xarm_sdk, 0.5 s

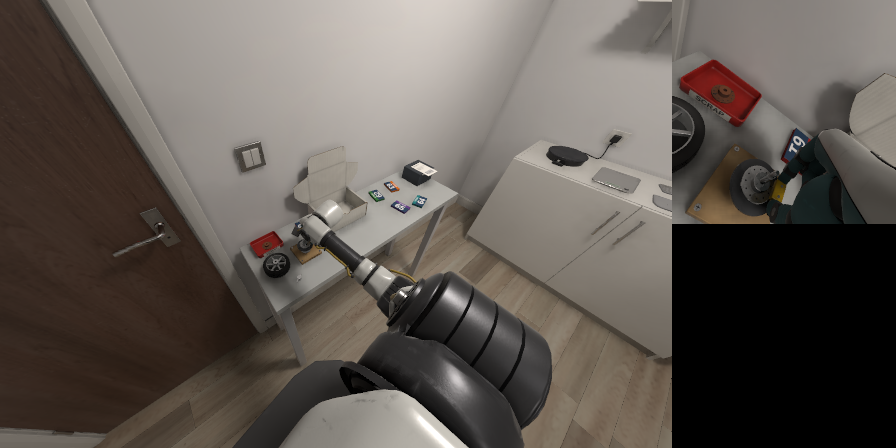R 496 -424 61, 0 0 -100, 98 -20 0, 7, tips 15 32 124, 15 64 125, 7 45 63, -10 43 56, -22 42 51. Base. Head -48 45. Camera 50 -66 708, 47 -53 -71, -75 -67 1
arm.set_servo_cartesian([495.8, -423.6, 61.3, 179.9, -0.1, 78.3])
arm.set_gripper_position(65)
arm.move_thumb(15.2, 31.9, 124.3)
arm.move_index(15.1, 63.9, 125.3)
arm.move_middle(6.7, 44.6, 62.9)
arm.move_ring(-9.9, 43.0, 55.7)
arm.move_little(-21.8, 41.5, 50.6)
base.move(0.0, 0.0, 0.0)
head.move(-48.3, 44.5)

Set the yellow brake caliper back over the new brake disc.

arm.set_servo_cartesian([495.3, -423.7, 58.6, 179.9, -0.1, 78.2])
arm.set_gripper_position(0)
arm.move_thumb(16.2, 44.6, 120.2)
arm.move_index(17.5, 51.9, 121.9)
arm.move_middle(6.7, 44.7, 62.8)
arm.move_ring(-10.2, 42.4, 55.9)
arm.move_little(-21.1, 40.7, 51.3)
base.move(0.0, 0.1, 0.0)
